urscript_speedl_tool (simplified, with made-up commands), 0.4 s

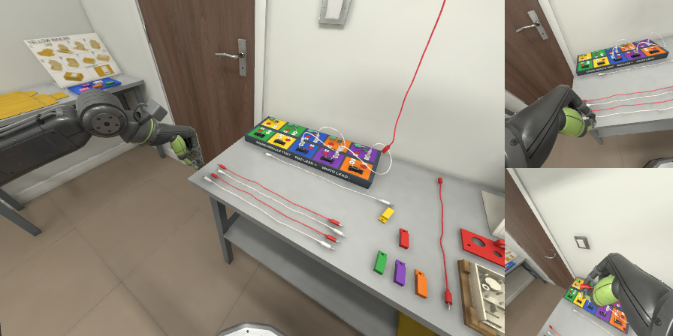R 283 -68 443, -70 64 31, 41 0 91, 0, tips 14 35 124, 16 55 125, 6 45 64, -10 43 56, -22 42 51. L -141 325 379, 36 92 -12, -34 1 -94, 0, tips 14 -38 124, 18 -49 125, 6 -44 70, -10 -41 62, -21 -40 56. Base. Head 6 42. Camera 468, 0 67 74, 100 0 0

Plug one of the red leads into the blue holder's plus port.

right: speedl(in_tool([0.038, -0.093, 0.067, 0.14, -0.01, -0.11]), a=5)
right: rq_move(255)
right: set_thumb([0.000, -0.006, 0.002])
right: set_index([-0.001, 0.006, 0.002])
right: set_middle([0.000, 0.000, 0.003])
right: set_ring([0.000, 0.000, 0.003])
right: set_little([0.000, 0.000, 0.000])
left: speedl(in_tool([0.001, 0.000, 0.000, 0.00, 0.00, 0.00]), a=5)
left: rq_move(255)
left: set_thumb([0.000, 0.000, 0.000])
left: set_index([0.000, 0.000, 0.000])
left: set_middle([0.000, 0.000, 0.000])
left: set_ring([-0.002, 0.000, -0.003])
left: set_little([0.000, 0.000, 0.000])
set_base([0.000, 0.000, 0.000])
set_head([0.00, 0.00])
